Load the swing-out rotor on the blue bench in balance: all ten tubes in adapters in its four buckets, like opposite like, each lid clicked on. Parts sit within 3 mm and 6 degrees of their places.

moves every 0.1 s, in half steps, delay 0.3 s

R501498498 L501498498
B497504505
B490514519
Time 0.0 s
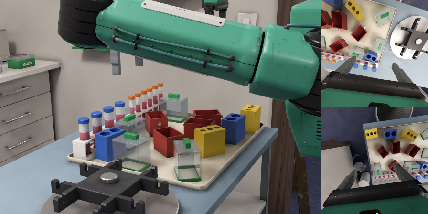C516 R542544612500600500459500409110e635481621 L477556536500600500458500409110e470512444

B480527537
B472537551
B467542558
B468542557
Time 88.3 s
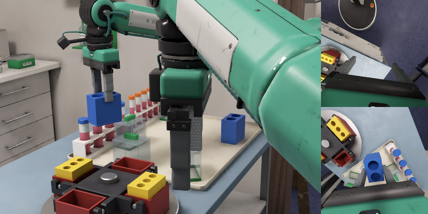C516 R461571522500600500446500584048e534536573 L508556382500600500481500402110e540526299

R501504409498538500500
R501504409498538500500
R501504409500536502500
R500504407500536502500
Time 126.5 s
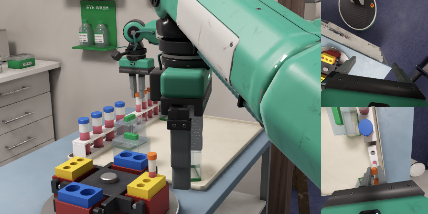C516 R477593608500600500412500547018e570540600 L509556382500600500481500402110e541526299

R502390493
R504390474
R507406451e492462494
R510434421
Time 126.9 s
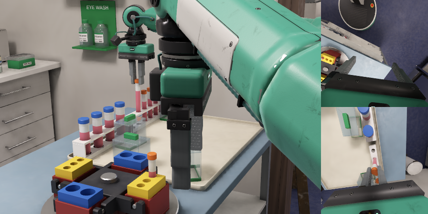C516 R477575608500600500412500547018e569534600 L509556382500600500481500402110e541526299

R511462399
R512478386
R511482384
R513484384
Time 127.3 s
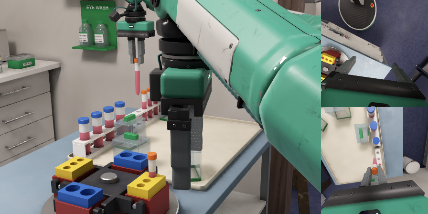C516 R479561593500600500412500547018e569529599 L509556382500600500481500402110e540527299

R513484382
R513484382
R511484382e469482481
R511484382e466468477
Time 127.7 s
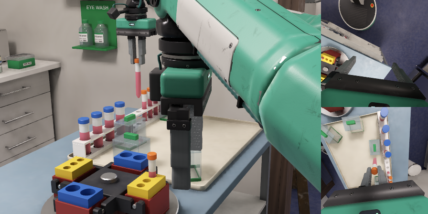C516 R481558569500600500412500547018e566528598 L509556382500600500481500402110e540527299

R513482384e463466474
R513484384500500502500
R511484384
R511484384
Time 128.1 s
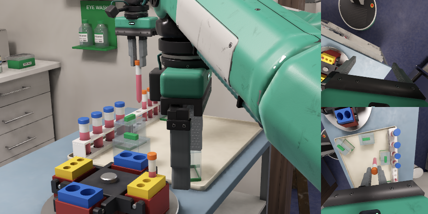C516 R483555545500600500412500547018e559523593 L509556382500600500481500402110e540526299

R513484384
R513482384e448462447
R513482384498500500500e453448443
R514482386e452458439
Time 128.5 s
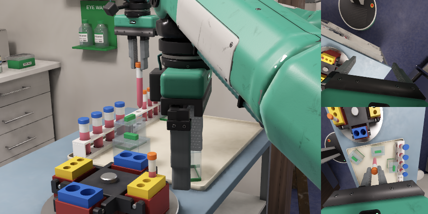C516 R486552521500600501412499547018e548519585 L509556382500600500481500402110e540526299

R514484386e447474435
R512484386e445478427
R512482386
R514484386
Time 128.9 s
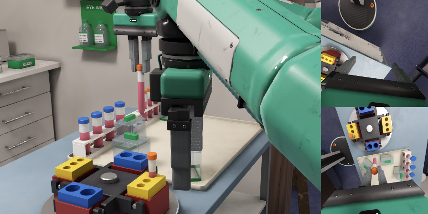C516 R488549496500600500412500547018e538511573 L509556382500600500481500402110e540526299

R514486386
R515504391
R512528405
R509568442
